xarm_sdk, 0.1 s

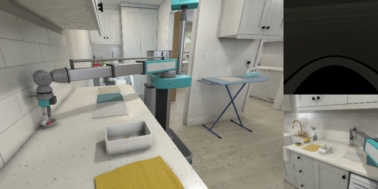R 458 -845 959, 0 -10 -99, -100 1 0, 30. Camera 1131 -535 1260, -92 24 -31, 26 97 -1
arm.set_servo_cartesian([458.1, -844.7, 959.4, -179.9, -5.9, -90.4])
arm.set_gripper_position(364)

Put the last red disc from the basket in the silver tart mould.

arm.set_servo_cartesian([458.2, -844.7, 988.2, -179.9, -5.9, -90.4])
